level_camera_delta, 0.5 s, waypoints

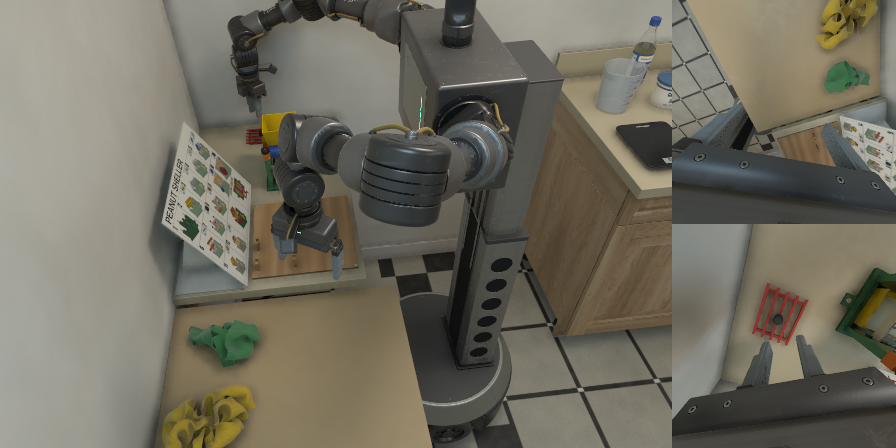R -331 948 1535, -1 100 0, 65 0 -76, 34. L -93 745 655, -1 100 0, -89 -1 46, 110. Base. Camera 1059, -4 70 71, 100 6 0

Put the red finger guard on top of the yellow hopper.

R503564514500509499500 L500500500 B500500500
